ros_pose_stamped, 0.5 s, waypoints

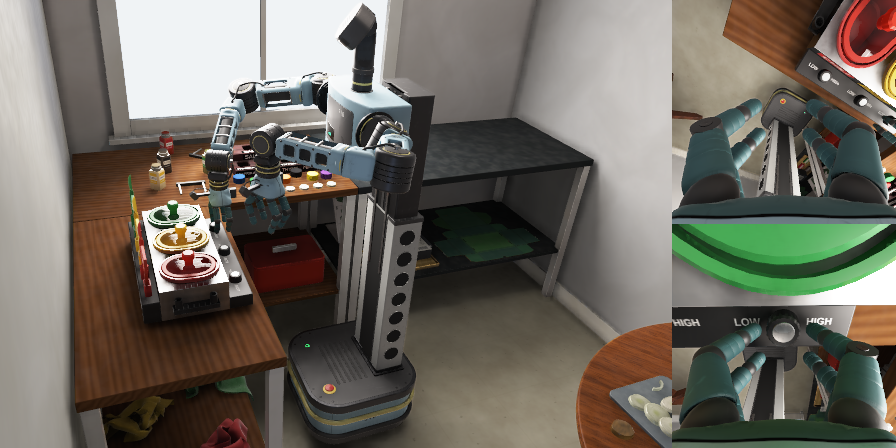R 464 -107 63, 0 -1 -100, 0 -100 1, 45, tips 18 -31 131, 19 31 131, -19 30 131, -19 -30 131. L 419 283 277, 0 0 -100, 50 -87 1, 45, tips 18 31 131, 19 -31 131, -19 -30 131, -19 30 131. Base. Camera 775 1530 1013, -35 -80 -49, -93 37 6
right_pose: {position: {x: 0.4638, y: -0.1068, z: 0.0630}, orientation: {x: 1.000, y: 0.000, z: 0.000, w: 0.006}}
right_gripper: {position: 0.0454}
right_thumb: {thumb_x: 0.0185, thumb_y: -0.0309, thumb_z: 0.1312}
right_index: {index_x: 0.0186, index_y: 0.0308, index_z: 0.1309}
right_middle: {middle_x: -0.0186, middle_y: 0.0302, middle_z: 0.1308}
right_ring: {ring_x: -0.0186, ring_y: -0.0301, ring_z: 0.1308}
left_pose: {position: {x: 0.4188, y: 0.2828, z: 0.2774}, orientation: {x: 0.966, y: 0.260, z: 0.001, w: 0.003}}
left_gripper: {position: 0.0454}
left_thumb: {thumb_x: 0.0183, thumb_y: 0.0307, thumb_z: 0.1311}
left_index: {index_x: 0.0186, index_y: -0.0309, index_z: 0.1312}
left_middle: {middle_x: -0.0186, middle_y: -0.0297, middle_z: 0.1307}
left_ring: {ring_x: -0.0186, ring_y: 0.0301, ring_z: 0.1309}
base: {forward: 0.0000, left: 0.0000, turn_left: 0.000}

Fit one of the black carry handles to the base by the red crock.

right_pose: {position: {x: 0.4639, y: -0.1069, z: 0.1038}, orientation: {x: 1.000, y: 0.000, z: 0.000, w: 0.006}}
right_gripper: {position: 0.0450}
right_thumb: {thumb_x: 0.0185, thumb_y: -0.0315, thumb_z: 0.1311}
right_index: {index_x: 0.0186, index_y: 0.0311, index_z: 0.1309}
right_middle: {middle_x: -0.0186, middle_y: 0.0298, middle_z: 0.1313}
right_ring: {ring_x: -0.0186, ring_y: -0.0308, ring_z: 0.1308}
left_pose: {position: {x: 0.4189, y: 0.2830, z: 0.2773}, orientation: {x: 0.966, y: 0.260, z: 0.001, w: 0.003}}
left_gripper: {position: 0.0455}
left_thumb: {thumb_x: 0.0183, thumb_y: 0.0316, thumb_z: 0.1314}
left_index: {index_x: 0.0186, index_y: -0.0310, index_z: 0.1311}
left_middle: {middle_x: -0.0186, middle_y: -0.0295, middle_z: 0.1308}
left_ring: {ring_x: -0.0186, ring_y: 0.0303, ring_z: 0.1309}
